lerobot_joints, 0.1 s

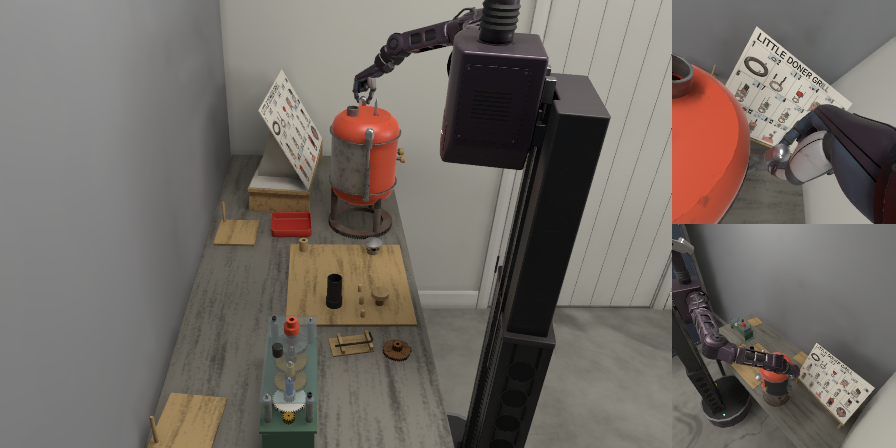R joints 92 96 -115 70 116 -34 -27, 369 -615 368, 1 2 -100, 98 -20 0, 8, tips 12 26 104, 13 55 105, 6 38 53, -9 35 47, -18 35 43. Torso joints 919. Base. Camera 131 1104 983, 15 -84 -52, -98 -19 3
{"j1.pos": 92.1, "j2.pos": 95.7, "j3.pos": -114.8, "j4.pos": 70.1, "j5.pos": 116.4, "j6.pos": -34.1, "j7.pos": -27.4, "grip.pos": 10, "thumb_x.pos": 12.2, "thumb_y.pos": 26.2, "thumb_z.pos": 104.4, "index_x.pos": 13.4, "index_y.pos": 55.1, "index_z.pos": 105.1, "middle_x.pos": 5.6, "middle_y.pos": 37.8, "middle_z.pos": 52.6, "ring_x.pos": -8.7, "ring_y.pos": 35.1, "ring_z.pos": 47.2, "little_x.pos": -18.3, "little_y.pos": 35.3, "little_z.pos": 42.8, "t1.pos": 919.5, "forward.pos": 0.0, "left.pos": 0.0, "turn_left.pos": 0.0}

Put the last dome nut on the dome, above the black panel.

{"j1.pos": 88.2, "j2.pos": 97.2, "j3.pos": -110.8, "j4.pos": 76.1, "j5.pos": 98.8, "j6.pos": -31.0, "j7.pos": -2.5, "grip.pos": 0, "thumb_x.pos": 13.9, "thumb_y.pos": 39.3, "thumb_z.pos": 100.3, "index_x.pos": 15.0, "index_y.pos": 42.6, "index_z.pos": 101.3, "middle_x.pos": 5.7, "middle_y.pos": 37.8, "middle_z.pos": 52.6, "ring_x.pos": -8.4, "ring_y.pos": 34.9, "ring_z.pos": 47.6, "little_x.pos": -18.0, "little_y.pos": 35.3, "little_z.pos": 42.6, "t1.pos": 919.4, "forward.pos": -0.1, "left.pos": 0.0, "turn_left.pos": 0.0}
